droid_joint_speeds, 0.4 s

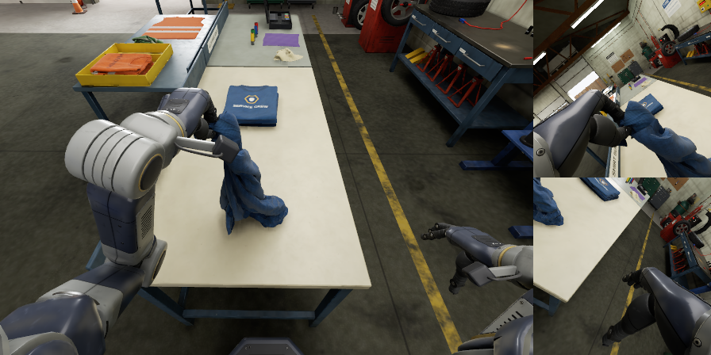R joints 96 14 -39 128 41 -109 -31, 306 -387 195, 0 0 -100, 100 0 0, 96, tips 15 -12 123, 21 106 124, 4 106 125, -13 107 122, -28 104 102. L joints 10 49 -28 129 6 -103 22, 488 111 420, 54 -8 -83, -83 8 -55, 1, tips 17 -36 125, 22 -53 126, 8 -52 126, -13 -48 122, -27 -49 110. Torso joints 640. Base. Head 0 49. Camera 111 -1 699, 66 0 -75, 0 -100 0

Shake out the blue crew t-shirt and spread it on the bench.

[0.01, -0.02, 0.00, 0.00, -0.01, 0.01, -0.02, 0.00, 0.000, 0.000, 0.000, 0.000, 0.000, 0.000, 0.000, 0.000, 0.000, 0.000, 0.000, 0.000, 0.000, 0.000, 0.000, 0.05, 0.45, 0.43, -0.12, 0.61, 0.17, -0.24, 1.00, 0.000, 0.000, 0.000, 0.000, 0.000, 0.000, 0.000, 0.000, 0.000, 0.000, 0.000, 0.000, 0.000, 0.000, 0.000, 0.003, 0.000, 0.000, 0.000, 0.00, 0.00]
